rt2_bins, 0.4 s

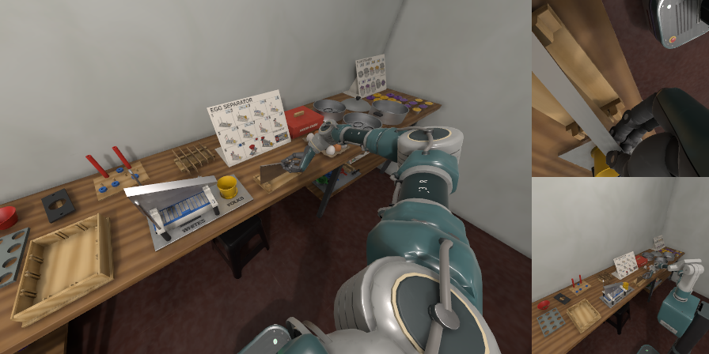R 549 -448 127, 74 61 -29, -53 24 -82, 0, tips 16 41 123, 24 51 124, 6 51 125, -11 42 56, -22 41 51. Base. Head -35 45. Camera 120 -53 626, 58 -40 -71, -57 -82 0

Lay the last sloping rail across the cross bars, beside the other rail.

0 128 128 130 128 127 128 254 128 128 128 128 128 128 128 128 128 128 128 128 128 128 128 128 128 128 128 128
